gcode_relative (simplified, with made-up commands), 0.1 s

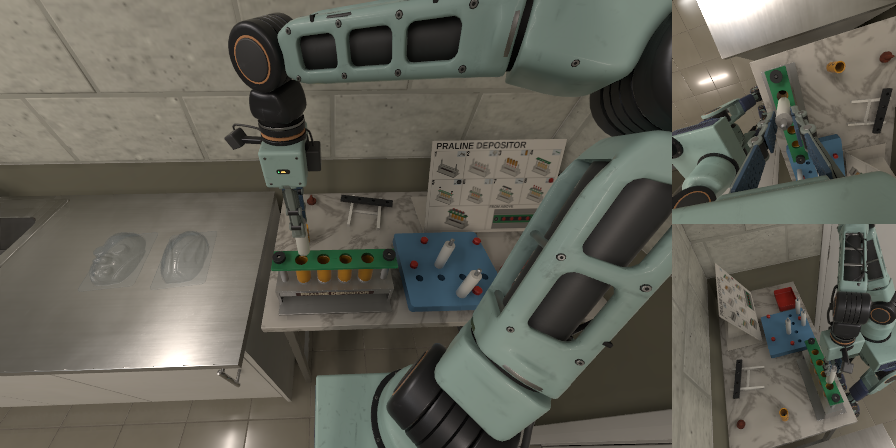R 334 195 293, 0 -1 -100, 100 -1 0, 25. Base. Camera -1 133 647, 68 -2 -74, -3 -100 0

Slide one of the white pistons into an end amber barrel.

G91 G1 X-0.3 Y1.6 Z-6.2 A0.0 B0.0 C0.0 S17.8
